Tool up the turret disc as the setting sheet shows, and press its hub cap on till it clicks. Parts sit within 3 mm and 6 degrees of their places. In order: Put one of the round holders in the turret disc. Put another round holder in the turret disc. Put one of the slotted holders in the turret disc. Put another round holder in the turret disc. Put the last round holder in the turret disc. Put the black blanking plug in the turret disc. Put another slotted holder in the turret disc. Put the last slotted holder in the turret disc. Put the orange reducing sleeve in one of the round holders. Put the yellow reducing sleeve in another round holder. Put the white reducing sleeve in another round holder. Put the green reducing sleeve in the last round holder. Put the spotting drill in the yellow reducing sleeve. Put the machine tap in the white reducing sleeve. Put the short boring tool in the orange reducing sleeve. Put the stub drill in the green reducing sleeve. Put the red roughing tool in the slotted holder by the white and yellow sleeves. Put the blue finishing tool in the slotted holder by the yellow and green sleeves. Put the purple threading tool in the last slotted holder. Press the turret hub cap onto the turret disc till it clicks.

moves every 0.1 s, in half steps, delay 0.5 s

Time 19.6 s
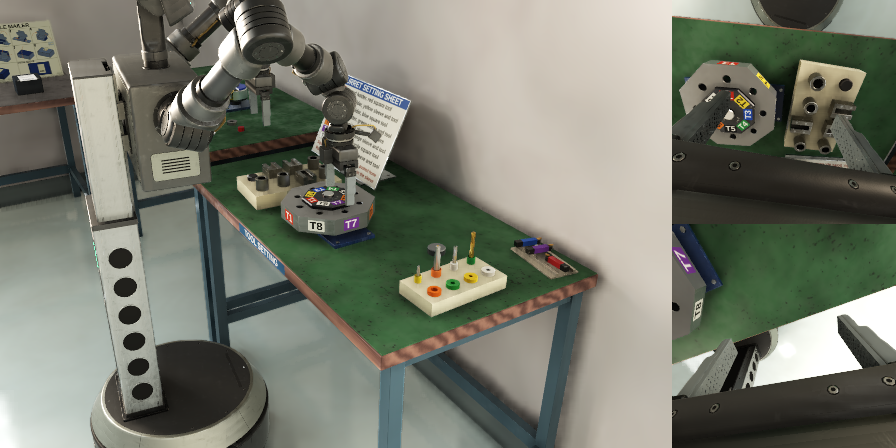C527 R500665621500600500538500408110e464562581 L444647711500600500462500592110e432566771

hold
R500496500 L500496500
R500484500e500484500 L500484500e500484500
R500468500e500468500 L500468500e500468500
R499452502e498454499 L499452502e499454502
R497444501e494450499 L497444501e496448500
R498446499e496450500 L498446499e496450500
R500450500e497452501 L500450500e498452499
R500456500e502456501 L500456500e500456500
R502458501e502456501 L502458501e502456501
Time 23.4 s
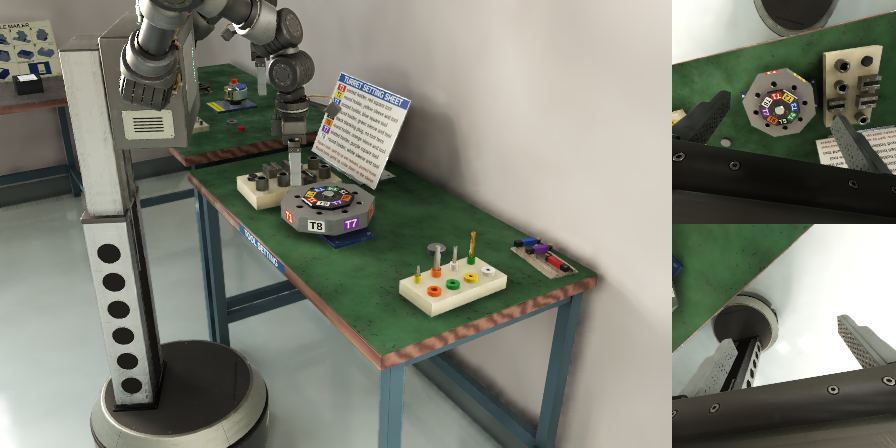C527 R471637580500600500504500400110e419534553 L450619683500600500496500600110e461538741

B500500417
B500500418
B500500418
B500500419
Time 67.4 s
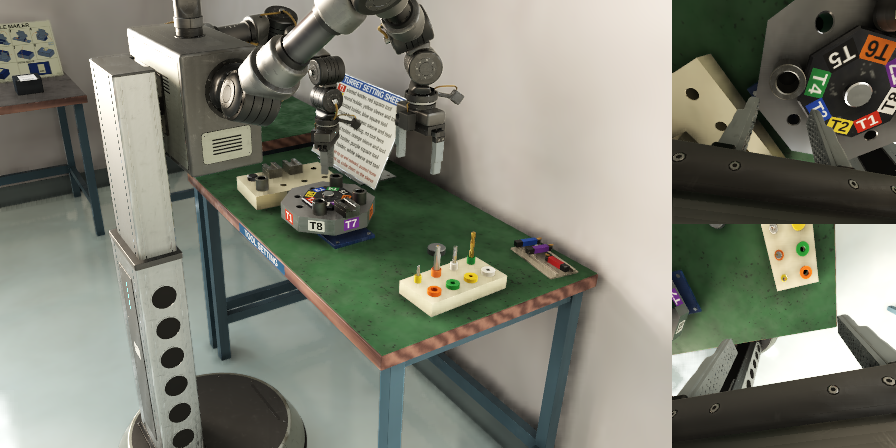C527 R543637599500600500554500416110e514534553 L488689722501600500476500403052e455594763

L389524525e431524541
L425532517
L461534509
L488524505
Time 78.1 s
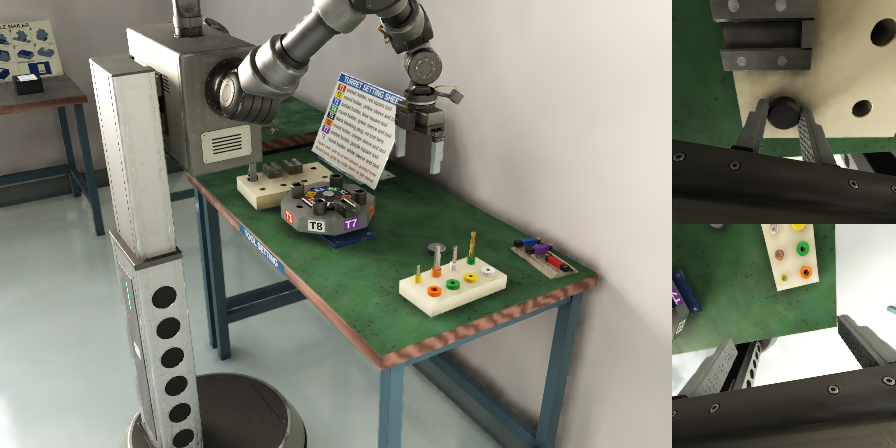C527 R542637599500600500554500416110e514534553 L431710753500600500522500403033e399608794

Re500500500 L608438441499490502500e631444463
L626448433499486502500e642456446
L633456428500484500500e637462437
L632464425500482500500e629470428
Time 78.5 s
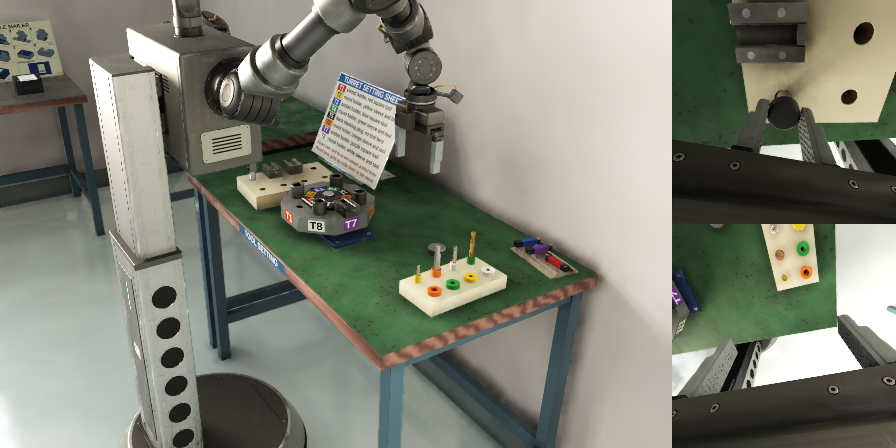C527 R542637599500600500554500416110e514534553 L431700753500600500522500403033e398601794

L631464427499482497500e614472422
L633466428499482497500e606478416
L633472428501484498500e598486414
L636480427500484500500e593492404
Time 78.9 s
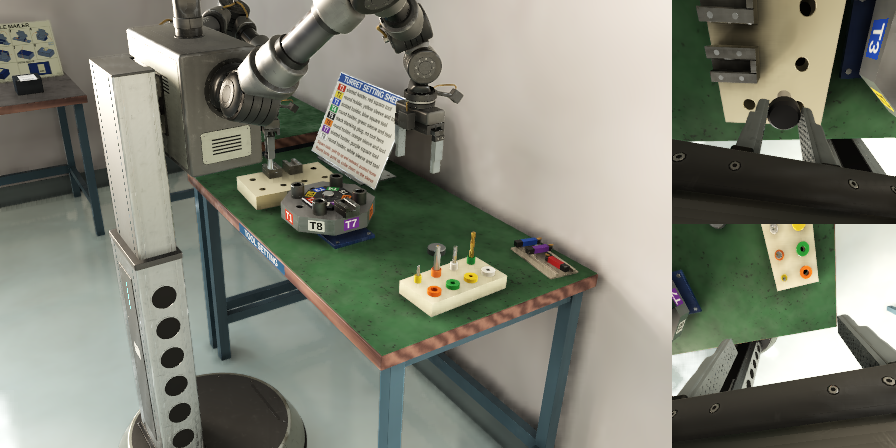C527 R543637599500600500554500416110e514534553 L450687743500600500529500404033e420590788

L633496428500486500500e588504397
L627514431499488497500
L599538446499492497500
L563558466
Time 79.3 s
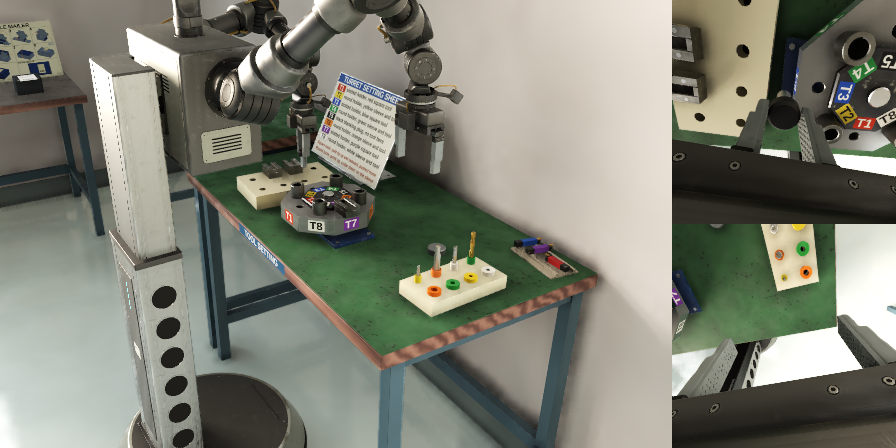C527 R542637599500600500554500416110e514534553 L476680729500600500541500409033e444585773

L533556485
L512542499501500498500
L501522503
hold
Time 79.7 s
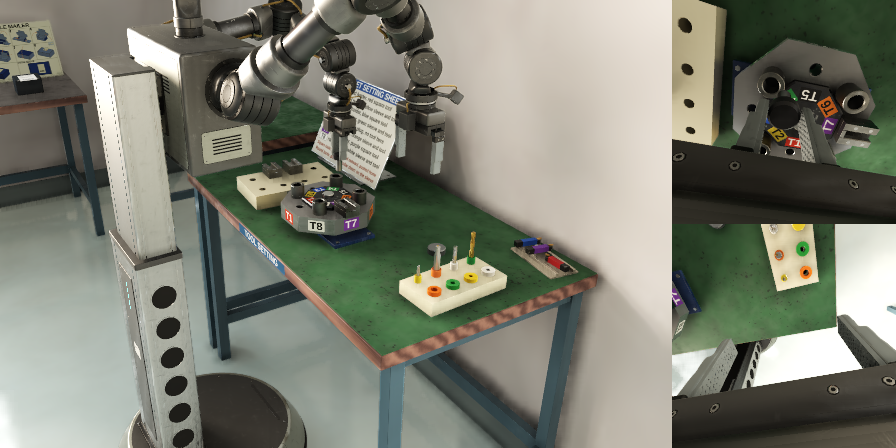C527 R543637599500600500554500416110e514534553 L503679714499600500550500413033e462585753

hold
hold
hold
L498508504
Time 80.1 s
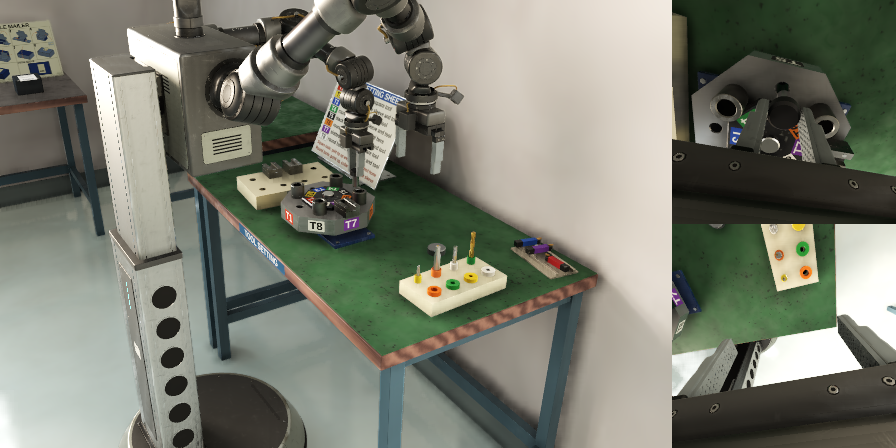C527 R543637599500600500554500416110e514534553 L512689709500600500551500414033e468594744

L498518504
L499522502
L500522500
L500526500
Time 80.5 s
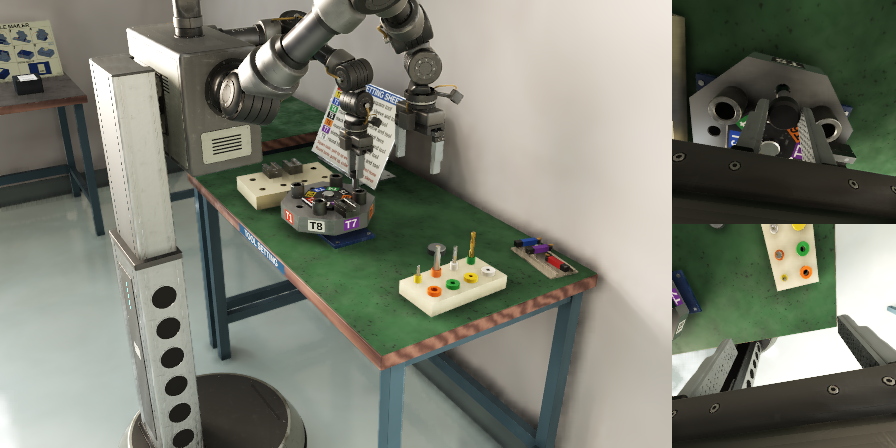C527 R542637599500600500554500416110e514534553 L512690709500600500551500414033e468594744

L500534500
L500538500
L500538500
L498528499
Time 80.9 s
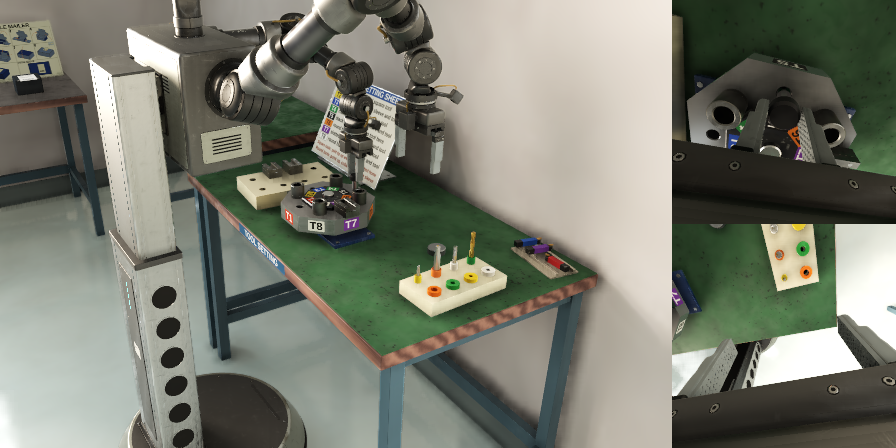C527 R542637599500600500554500416110e514534553 L512693710500600500551500414033e469597743

L500514500
L500504500
hold
hold
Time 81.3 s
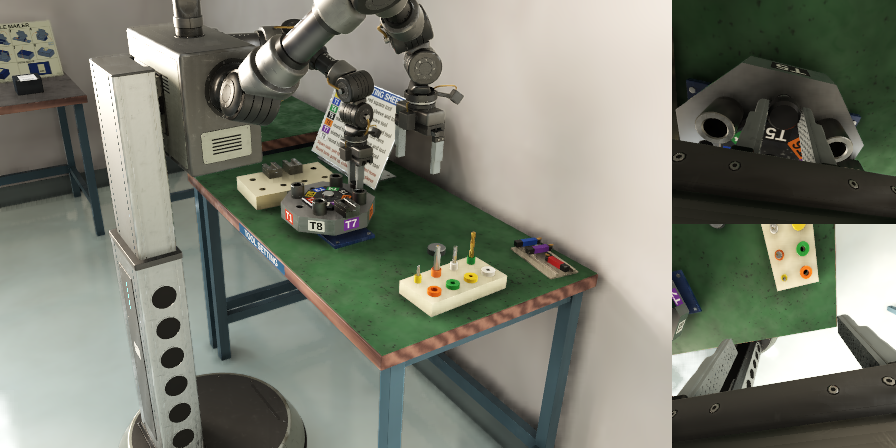C527 R542637599500600500554500416110e514534553 L512699710500600500551500414033e469601743

hold
L498502499500500500514
hold
hold
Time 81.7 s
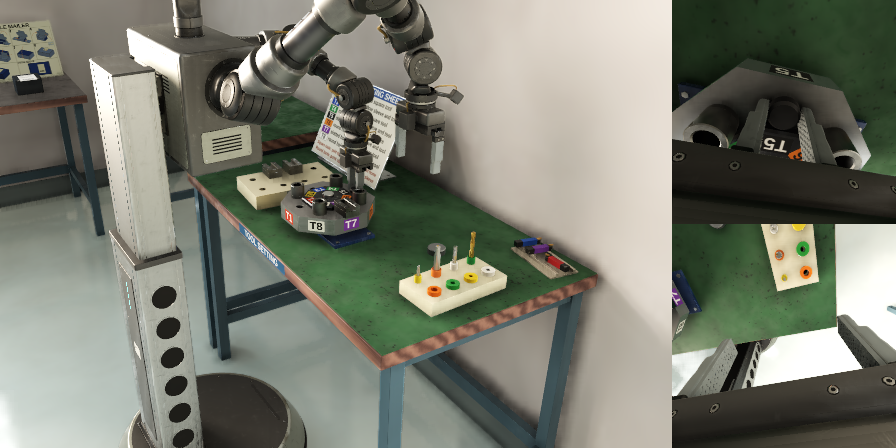C527 R542637599500600500554500416110e514534553 L512703710500600500551500414033e469604742

hold
L499490502
L499474502
L494446508500494500511
L485416519500484500500e484438535
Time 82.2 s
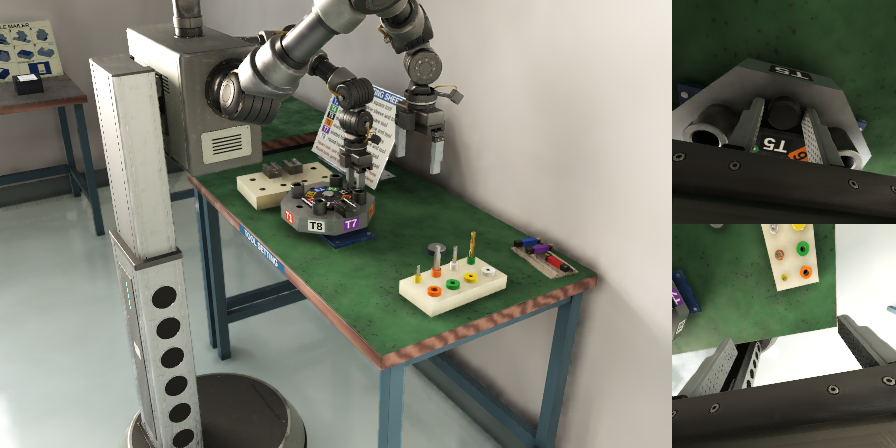C527 R542637599500600500554500416110e514534553 L512703710500600500551500414047e469604742

L465404545500468500500e465430563
L440416575500450500500e442442589
L421446598499434502500e424448600
L414474608499424502500e416468598
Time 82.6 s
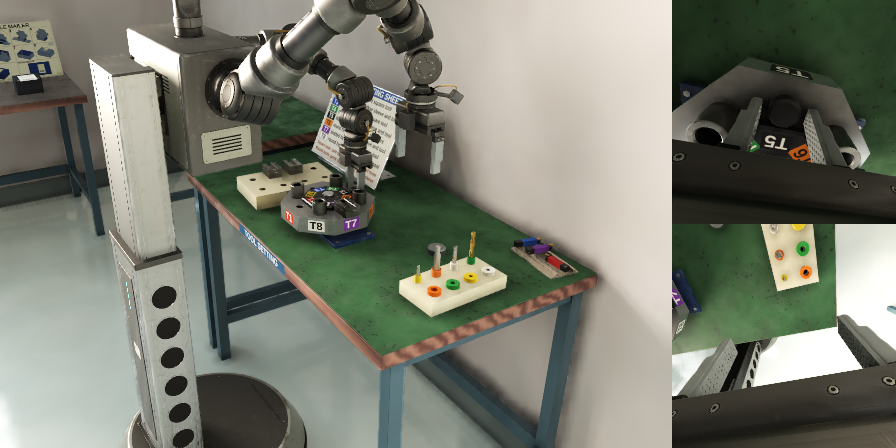C527 R542637599500600500554500416110e514534553 L511700710500600500551500414047e468601743

L413496605499420502500e412490594
L416510600499420502500
L417516601499420502500
L416520603500420500500
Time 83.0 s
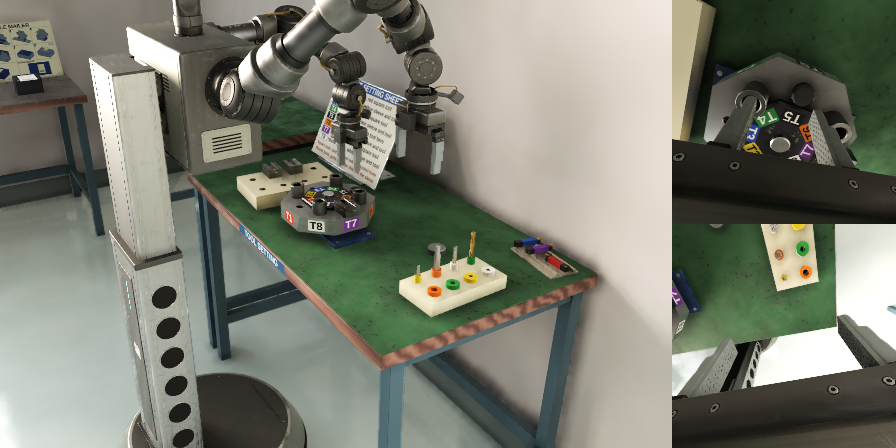C527 R543637599500600500554500416110e514533553 L505684717501600500567500426058e462591754

L415524605500422500500
L414528608502426501500e392522559
L419534598501440503500e403518546
L437542577499456502500
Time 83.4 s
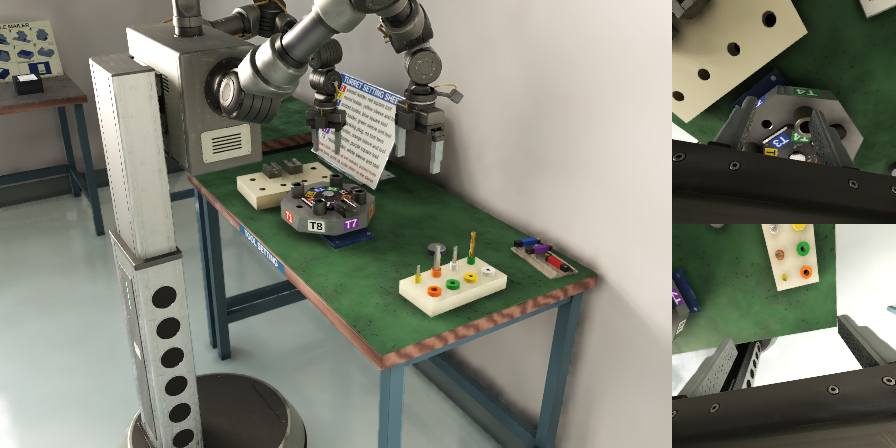C527 R542637599500600500554500416110e514534553 L488682738500600500596500471058e445588773

L458542550500472500500
L481538524
L494524508
L499512502
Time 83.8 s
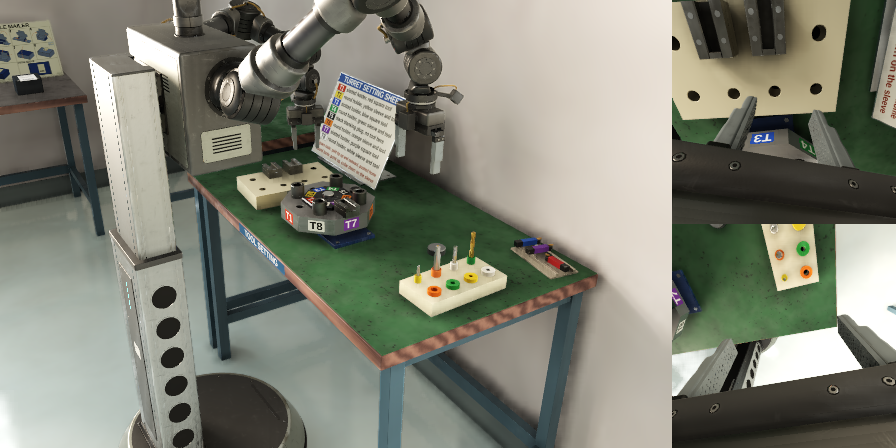C527 R542637599500600500554500416110e514534553 L472686759501600500597499524058e423592787

hold
hold
hold
L503516499
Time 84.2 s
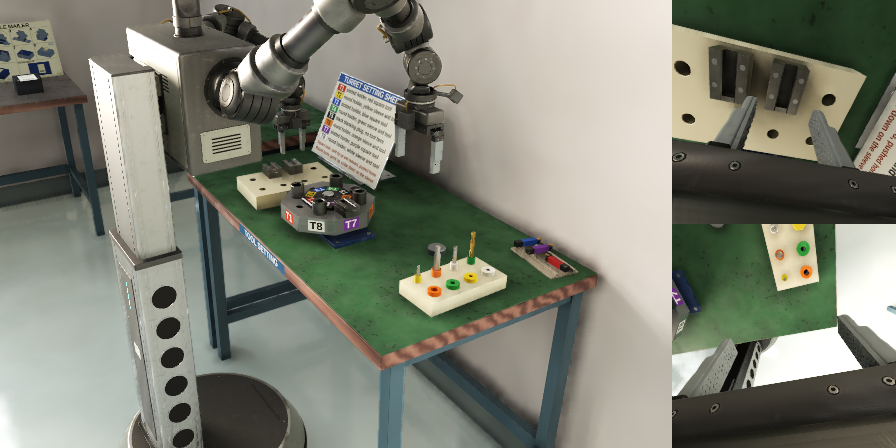C527 R542637599500600500554500416110e514534553 L462694770500600500589500545058e412597791

L504534497
L501550498
L500554500
L500544500
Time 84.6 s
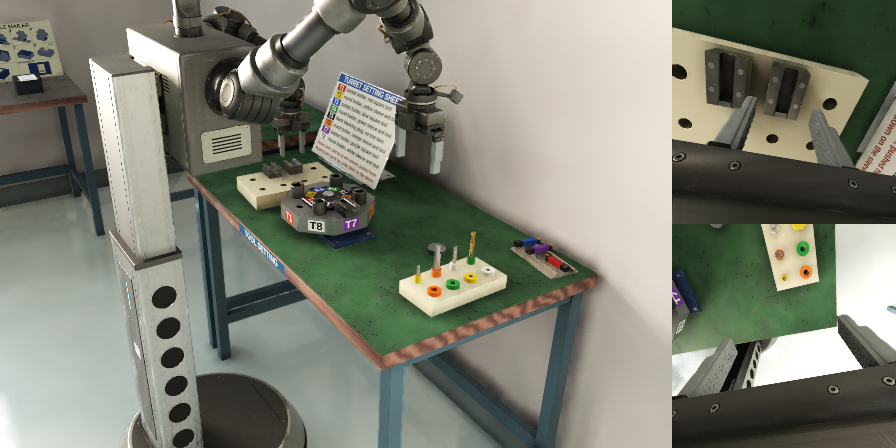C527 R542637599500600500554500416110e514534553 L462696771500600500590500545058e412598791

L500530500
L501514498
L500504500
hold
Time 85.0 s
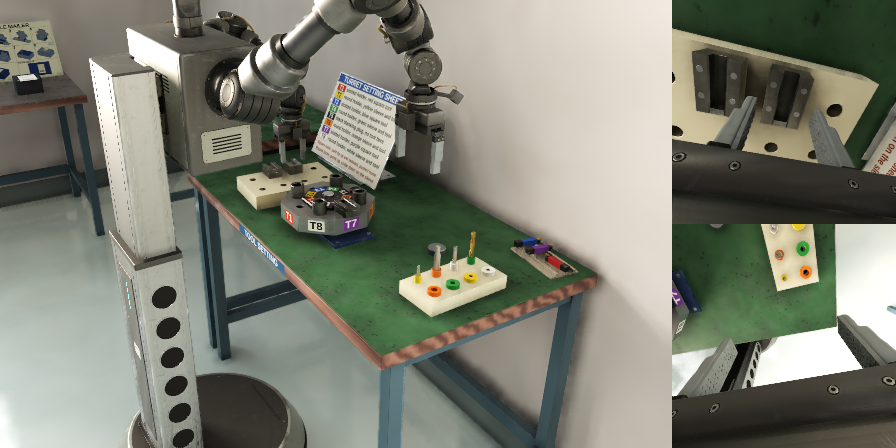C527 R542637599500600500554500416110e514534553 L462703770500600500590500545058e413602791

L498500499500498500460
L500500500500498500460
L500500500500500500460
L500498500500500500460
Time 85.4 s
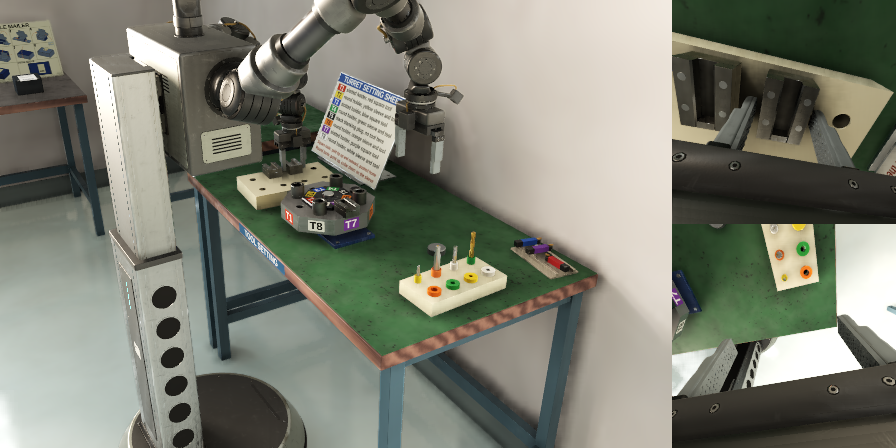C527 R542637599500600500554500416110e514534553 L462709770500600500590500544058e414607790

L500498500500500500490
L500498500500500500490
L500498500500500500490
hold
hold
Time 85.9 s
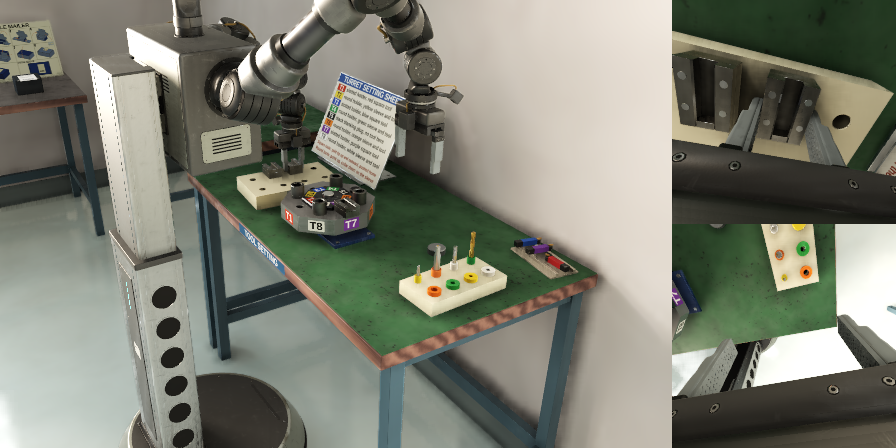C527 R542637599500600500554500416110e514534553 L462709770500600500589500545045e414607790

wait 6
L500482500
L500466500e498472504
L500444500
L501428494
L510420472
L519426442
L530442409500498500500
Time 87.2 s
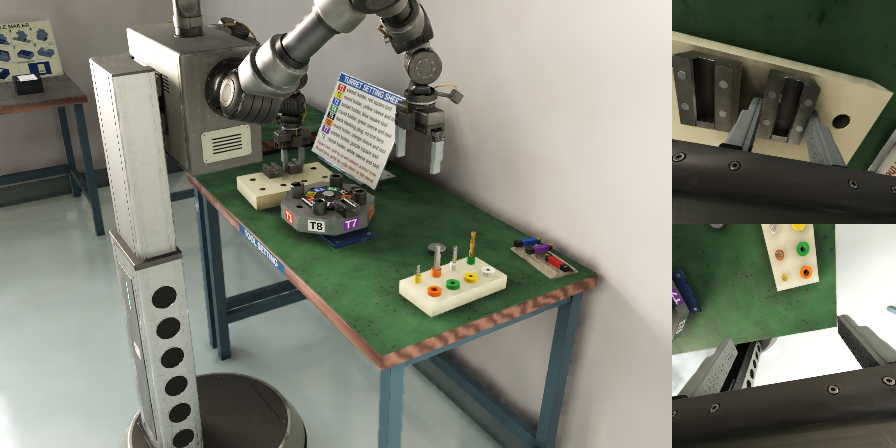C527 R542637599500600500554500416110e514534553 L462708770500600500589500545045e414606790

Re502500501 L538452385500494500500e582474464
L541464370499494502500e601472449
L542470369499494502500e611460434
L540478372500496500500e604470431
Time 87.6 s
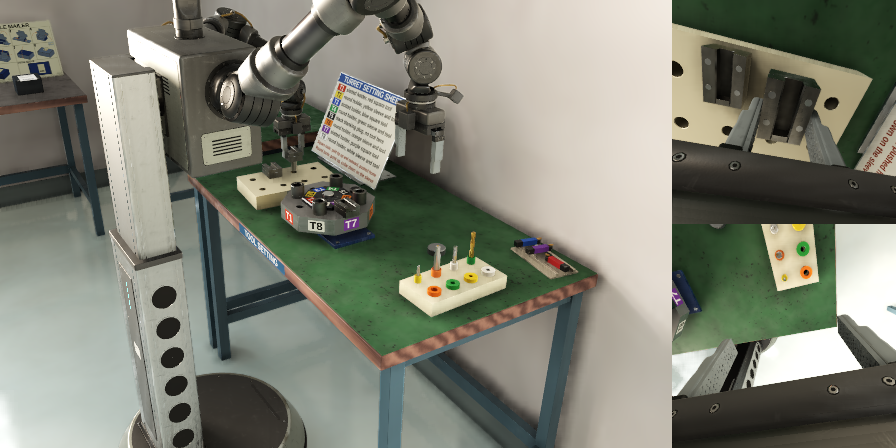C527 R542637599500600500554500416110e513534553 L463694767500600500589500545045e415596790

L537484379500496500500e595486428
L532498397500496500500e580504434
L524510420e562510447
L514520456e537520465
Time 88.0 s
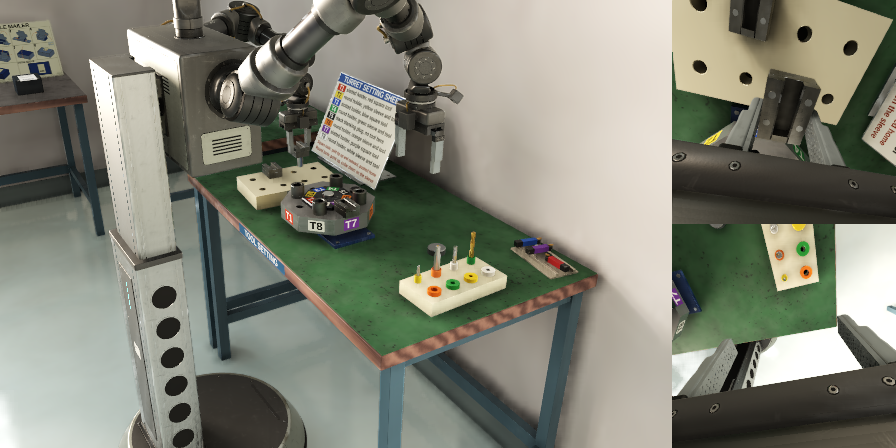C527 R542637599500600500554500416110e513534553 L470686748500600500588500548045e428592784

L508520481e515518490
L499512497e503510499
hold
L497500501
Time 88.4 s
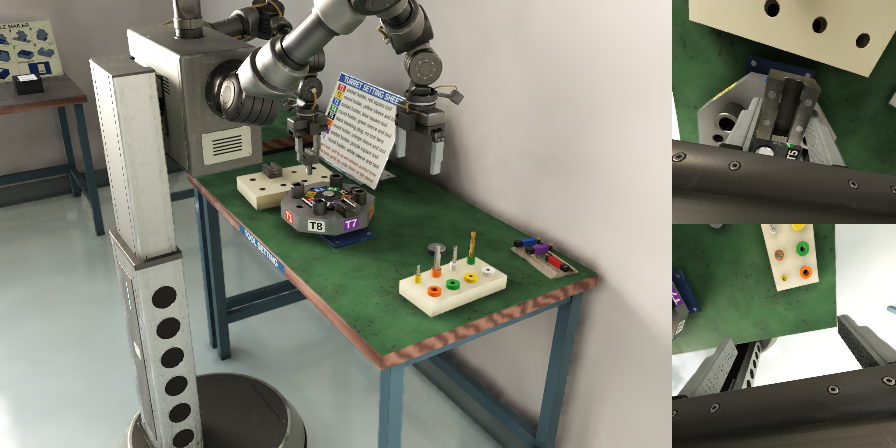C527 R543637599500600500554500416110e514534553 L478684722500600500586500551045e450590768

hold
hold
hold
hold
